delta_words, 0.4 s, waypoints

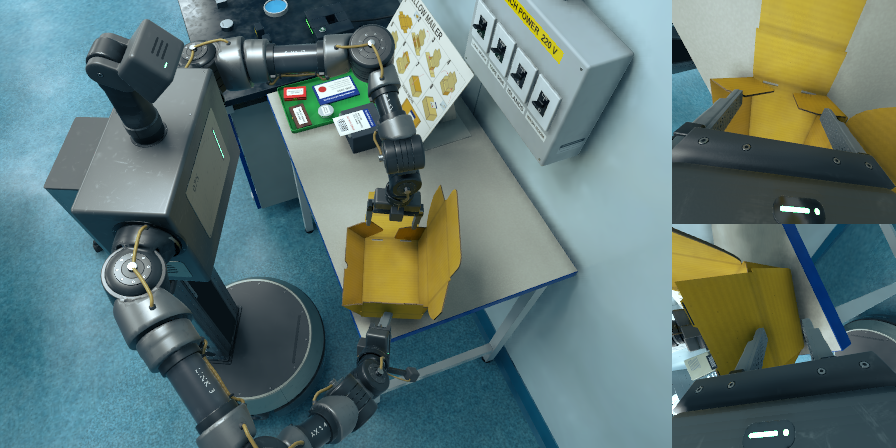R 58 1168 411, 26 59 76, -4 80 -60, 50. L 84 1146 689, -10 100 0, 99 10 -7, 109. Base. Camera 2121, -5 86 51, 100 5 0

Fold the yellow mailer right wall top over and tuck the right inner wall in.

R right 4 up 2 away 16 tipaway 0 open 1 L down 16 away 3 tipaway 0 open 1 B500500500
